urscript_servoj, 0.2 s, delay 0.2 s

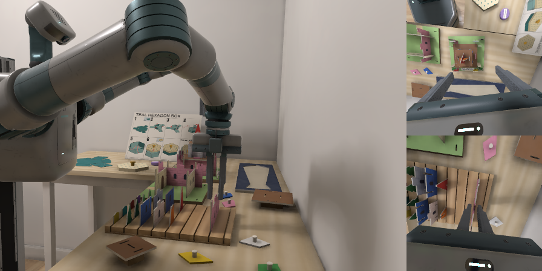R joints 115 35 -118 110 -74 71 -6, 564 -176 90, 0 0 -100, 96 -28 0, 18. L joints 129 54 -113 85 111 -101 28, 599 442 288, 0 0 -100, 0 100 0, 128. Torso joints 590. Base. Camera 429 -990 340, 12 99 -11, 99 -11 3
servoj([2.0154, 0.6128, -2.0627, 1.9256, -1.2978, 1.2477, -0.1087]) # right
rq_move(219) # right
servoj([2.2585, 0.9482, -1.9741, 1.4821, 1.9404, -1.7693, 0.4912]) # left
rq_move(0) # left
set_torso([0.590])
set_base([0.000, 0.000, 0.0000])

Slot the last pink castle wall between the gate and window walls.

servoj([1.9976, 0.6085, -2.0816, 1.9311, -1.3223, 1.2193, -0.0973]) # right
servoj([2.2599, 0.9478, -1.9737, 1.4813, 1.9411, -1.7709, 0.4910]) # left
set_torso([0.589])
